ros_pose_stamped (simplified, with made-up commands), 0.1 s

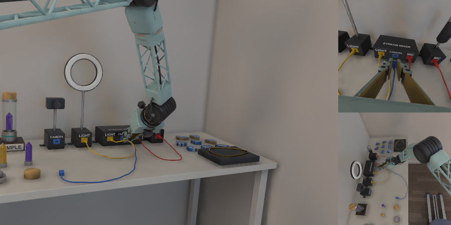R 741 832 57, 0 83 -55, 100 0 0, 16. Base. Camera 122 -573 447, 50 85 -17, 87 -49 8
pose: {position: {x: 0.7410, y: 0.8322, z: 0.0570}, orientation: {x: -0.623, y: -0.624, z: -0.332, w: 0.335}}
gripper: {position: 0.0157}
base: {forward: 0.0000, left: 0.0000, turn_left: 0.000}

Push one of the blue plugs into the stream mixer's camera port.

pose: {position: {x: 0.7420, y: 0.8376, z: 0.0553}, orientation: {x: -0.622, y: -0.622, z: -0.336, w: 0.336}}
gripper: {position: 0.0000}
base: {forward: -0.0001, left: 0.0000, turn_left: 0.000}
